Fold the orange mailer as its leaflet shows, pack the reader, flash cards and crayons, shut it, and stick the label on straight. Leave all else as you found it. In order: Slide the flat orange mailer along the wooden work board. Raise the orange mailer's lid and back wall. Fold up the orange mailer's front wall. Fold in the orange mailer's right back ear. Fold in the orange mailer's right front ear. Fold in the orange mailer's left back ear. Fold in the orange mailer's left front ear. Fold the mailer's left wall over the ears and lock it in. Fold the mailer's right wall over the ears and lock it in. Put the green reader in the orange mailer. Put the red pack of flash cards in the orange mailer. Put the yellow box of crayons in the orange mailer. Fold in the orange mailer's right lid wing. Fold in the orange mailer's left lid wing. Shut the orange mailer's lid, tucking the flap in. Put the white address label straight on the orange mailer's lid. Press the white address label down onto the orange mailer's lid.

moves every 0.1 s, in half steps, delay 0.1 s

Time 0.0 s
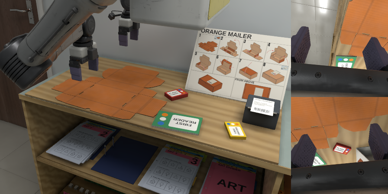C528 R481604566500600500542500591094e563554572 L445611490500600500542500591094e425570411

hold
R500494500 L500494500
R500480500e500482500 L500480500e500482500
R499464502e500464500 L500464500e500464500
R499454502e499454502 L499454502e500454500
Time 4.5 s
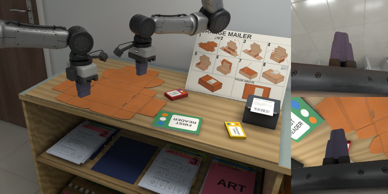C528 R496614503500600500434500575000e570568537 L447614460500600500566500424000e373547430

B538517422
B539520420
B539523419
B538526418
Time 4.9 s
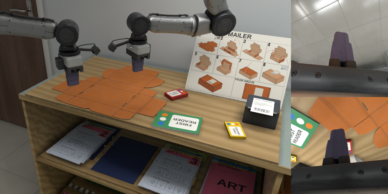C528 R490614511500600500457500591000e571568526 L432614483500600500542500409000e355547469

B536529417
B535531416
B533533416
B529534418
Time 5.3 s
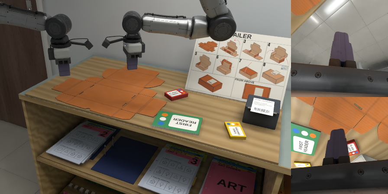C528 R485614515500600500479500598000e567568509 L422614501500600500521500402000e343547509

B526535420
B524535422
B521535425
B516534428
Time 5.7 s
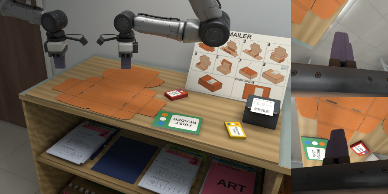C528 R479614516500600500503500600000e557568491 L414614517500600500497500400000e340547545

B513532431
B511530435
B509528440
B507525445
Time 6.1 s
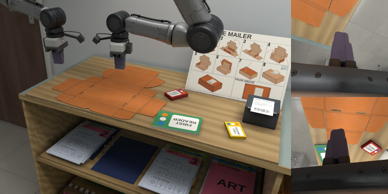C528 R473614514500600500525500597000e545568474 L410614530500600500475500403000e343547570

B505522450
B503519456
B502516461
B501513468
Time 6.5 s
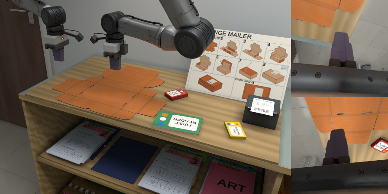C528 R470614511500600500536500593000e535568462 L409614535500600500464500407000e349547586

B500511475
B500508481
B501505488
B500502494
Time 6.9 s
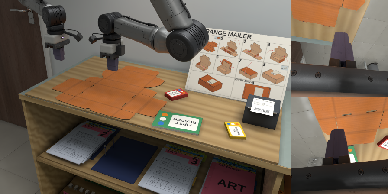C528 R468614510500600500542500591000e530568457 L409614537500600500458500409000e352547592

hold
hold
hold
hold
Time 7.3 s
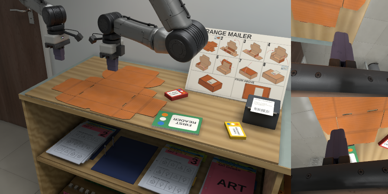C528 R468614510500600500542500591000e530568456 L409614537500600500458500409000e352547591

Le483512485
Le463526467
Le453532455
Le455532452
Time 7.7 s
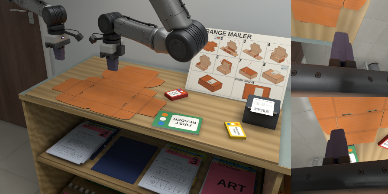C528 R468614510500600500542500591000e530568456 L409614537500600500458500409000e345551586

Le459532449
Le461530448
Le467528447
Le470528446
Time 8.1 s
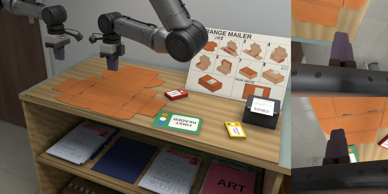C528 R468614510500600500542500591000e530568456 L409614537500600500458500409000e337558574

Le471528444
Le474526441
Le477524441
Le485518456
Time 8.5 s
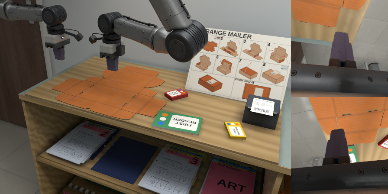C528 R468614510500600500542500591000e530568456 L409614537500600500458500409000e331564562

hold
hold
R527528478 L510526537
R553556455 L521554572500498500500
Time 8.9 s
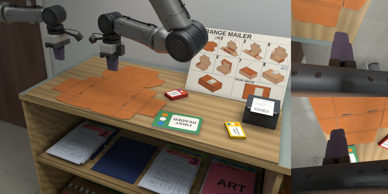C528 R472619507500600500542500591000e531566454 L410619543500600500458500409000e331564561

R565566444 L529564587
R562564446 L525562585500498500500
R560564446 L521562585500498500500
R562564446 L523562586501498498500
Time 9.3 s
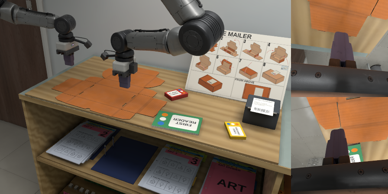C528 R485633495500600500542500591000e539557444 L415633561500600500459500409000e336564566

R561564448 L525562585501498498500
R554564453 L523562577500498500500
R537562468 L517562558500498500500
R521558482 L508560536
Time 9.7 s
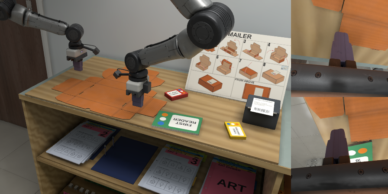C528 R496647486500600500542500591000e542552439 L420647576500600499461499408000e345566569

R506550492 L501552516
R502538496 L500540504
R500526500 L500528500
R499516502 L501520498
